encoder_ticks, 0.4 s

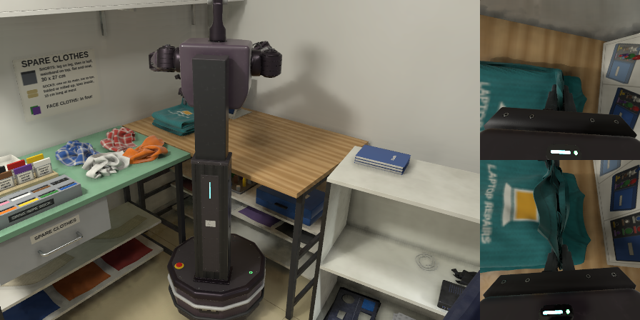R joints 91 -6 -123 65 -35 -3 107, 589 143 899, 36 33 -87, 84 -52 15, 7. L joints 75 30 -86 50 -62 -26 -16, 694 314 898, 34 23 -91, 83 -52 18, 8. Torso joints 791. Base. Camera -1660 -290 1661, 90 10 -43, 12 -99 2
3080,1979,650,2788,1648,2017,3266,7,2901,2388,1064,2612,1342,1752,1861,8,791,0,0,2048

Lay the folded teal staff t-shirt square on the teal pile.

3074,1979,649,2779,1652,2024,3261,4,2900,2380,1062,2600,1344,1753,1857,5,791,0,0,2048
